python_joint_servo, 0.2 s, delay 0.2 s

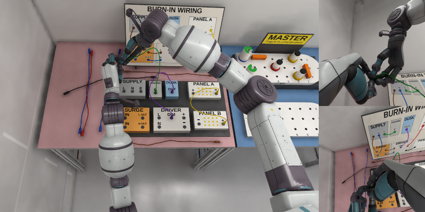R joints 93 14 -70 64 82 -83 102, 836 117 317, -25 73 -63, 56 -43 -71, 5, tips 21 43 154, 34 70 155, 9 67 155. L joints 32 7 -6 105 8 -26 27, 845 139 303, 83 -37 -42, -52 -26 -81, 0, tips 25 -44 133, 27 -69 135, 9 -55 78. Torso joints 552. Base. Camera 216 198 1201, 38 -18 -91, -28 -96 7
right.servo_j([1.617, 0.252, -1.214, 1.123, 1.429, -1.454, 1.776])
right.gripper.move(0.005)
right.move_thumb(0.021, 0.043, 0.154)
right.move_index(0.034, 0.070, 0.155)
right.move_middle(0.009, 0.067, 0.155)
left.servo_j([0.564, 0.123, -0.109, 1.824, 0.133, -0.454, 0.478])
left.gripper.move(0.000)
left.move_thumb(0.025, -0.044, 0.133)
left.move_index(0.027, -0.069, 0.135)
left.move_middle(0.009, -0.055, 0.078)
torso.move(0.552)
base.move(0.000, 0.000, 0.000)

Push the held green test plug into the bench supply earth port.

right.gripper.move(0.000)
right.move_thumb(0.022, 0.052, 0.152)
right.move_index(0.033, 0.064, 0.153)
right.move_middle(0.009, 0.064, 0.153)
left.move_thumb(0.027, -0.055, 0.128)
left.move_index(0.030, -0.057, 0.128)
